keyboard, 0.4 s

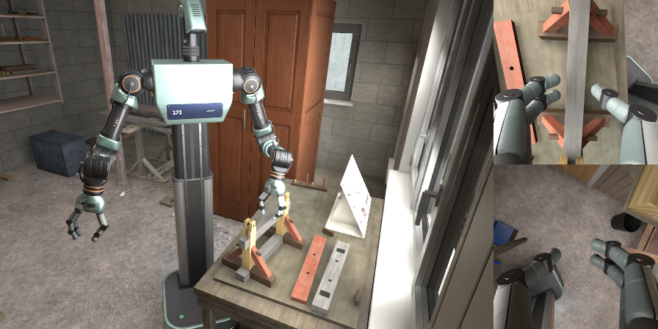R -503 637 853, -21 95 -21, -98 -21 3, 38, tips 0 -28 145, 12 27 147, -12 27 146. L 111 702 1109, -17 94 -28, -83 2 56, 40, tips 0 29 145, 12 -28 146, -12 -28 146. Base. Camera 915, 1 40 92, 100 -3 0

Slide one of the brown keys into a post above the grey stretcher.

L> d56 r29 s11 i5 l4 z36 thumb 0 14 0 index 0 -13 0 middle 0 -13 0
